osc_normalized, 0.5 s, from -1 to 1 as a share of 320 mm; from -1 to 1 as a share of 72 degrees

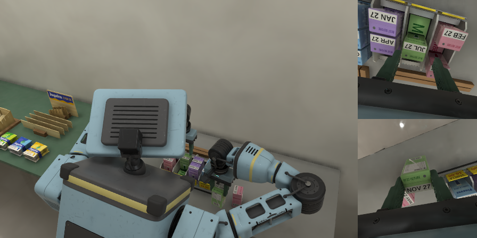R 367 -198 134, 0 0 -100, 10 99 0, 46. L 519 26 135, 1 0 -100, -1 100 0, 58. Base. Camera -403 -454 1104, 70 38 -61, 44 -90 -5

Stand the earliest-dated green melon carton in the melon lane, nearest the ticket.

[0.118, 0.139, 0.173, 0.000, 0.000, -0.683, 0.23, 0.046, 0.376, -0.002, -0.001, -0.004, 0.075, -0.31, 0.000, 0.000, 0.000]
